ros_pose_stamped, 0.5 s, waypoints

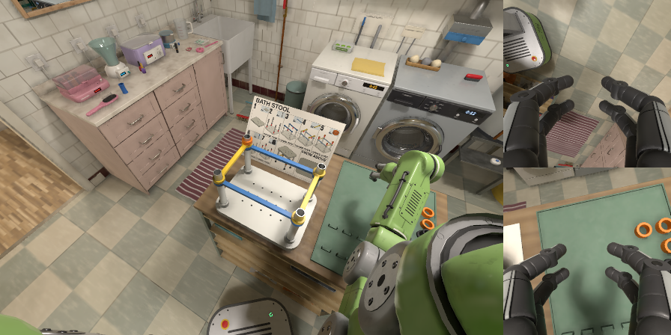R 451 -580 180, 37 -35 -86, -74 -67 -5, 51, tips 18 -33 147, 18 33 147, -18 33 147, -18 -33 147. L 163 585 162, 0 0 -100, 26 97 0, 34, tips 18 25 146, 18 -25 146, -18 -25 147, -18 25 147. Base. Head -9 52. Camera 106 -12 814, 61 -10 -79, -17 -99 0
right_pose: {position: {x: 0.4505, y: -0.5798, z: 0.1795}, orientation: {x: 0.879, y: -0.395, z: 0.251, w: 0.085}}
right_gripper: {position: 0.0507}
right_thumb: {thumb_x: 0.0184, thumb_y: -0.0333, thumb_z: 0.1466}
right_index: {index_x: 0.0184, index_y: 0.0333, index_z: 0.1467}
right_middle: {middle_x: -0.0184, middle_y: 0.0328, middle_z: 0.1469}
right_ring: {ring_x: -0.0184, ring_y: -0.0334, ring_z: 0.1466}
left_pose: {position: {x: 0.1628, y: 0.5847, z: 0.1618}, orientation: {x: -0.129, y: -0.992, z: -0.001, w: 0.002}}
left_gripper: {position: 0.0342}
left_thumb: {thumb_x: 0.0182, thumb_y: 0.0251, thumb_z: 0.1465}
left_index: {index_x: 0.0184, index_y: -0.0252, index_z: 0.1464}
left_middle: {middle_x: -0.0184, middle_y: -0.0250, middle_z: 0.1465}
left_ring: {ring_x: -0.0184, ring_y: 0.0250, ring_z: 0.1465}
base: {forward: 0.0000, left: 0.0000, turn_left: 0.000}
head: {pan: -0.166, tilt: 0.908}

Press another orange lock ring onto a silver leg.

right_pose: {position: {x: 0.3475, y: -0.7310, z: 0.1217}, orientation: {x: 0.760, y: -0.582, z: 0.230, w: 0.175}}
right_gripper: {position: 0.0505}
right_thumb: {thumb_x: 0.0183, thumb_y: -0.0327, thumb_z: 0.1466}
right_index: {index_x: 0.0184, index_y: 0.0328, index_z: 0.1467}
right_middle: {middle_x: -0.0184, middle_y: 0.0326, middle_z: 0.1468}
right_ring: {ring_x: -0.0184, ring_y: -0.0335, ring_z: 0.1462}
left_pose: {position: {x: 0.1628, y: 0.5842, z: 0.1621}, orientation: {x: -0.129, y: -0.992, z: -0.001, w: 0.002}}
left_gripper: {position: 0.0346}
left_thumb: {thumb_x: 0.0182, thumb_y: 0.0253, thumb_z: 0.1465}
left_index: {index_x: 0.0184, index_y: -0.0255, index_z: 0.1465}
left_middle: {middle_x: -0.0184, middle_y: -0.0247, middle_z: 0.1466}
left_ring: {ring_x: -0.0184, ring_y: 0.0246, ring_z: 0.1466}
base: {forward: 0.0001, left: 0.0000, turn_left: 0.000}
